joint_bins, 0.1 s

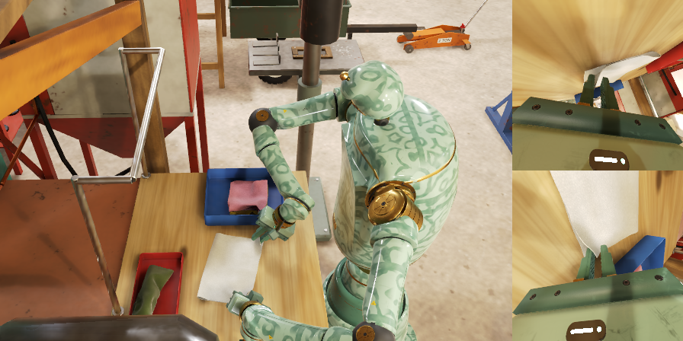R joints 91 -3 -115 110 86 -113 80, 390 30 24, 55 -11 -82, 81 -16 57, 13. L joints 57 73 -78 103 142 -46 73, 433 252 28, 19 -77 -61, 86 -17 48, 13. Torso joints 330. Base. Camera 403 1072 1235, 0 -75 -66, -100 1 0

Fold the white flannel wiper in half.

128 128 128 128 128 128 128 30 128 128 128 128 128 128 128 32 128 128 128 128
